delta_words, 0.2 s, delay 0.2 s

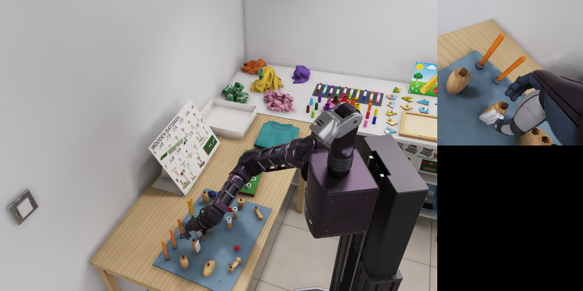R -193 1251 942, 1 100 0, -89 1 45, 40, tips 13 13 104, 20 66 105, 6 66 105, -8 34 55, -18 33 50. Base. Camera 1335, -5 63 77, 100 8 0

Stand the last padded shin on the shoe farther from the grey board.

R down 31 near 1 tipleft 1 close 10t500505500i500495500m500495500l500500500 B500500500
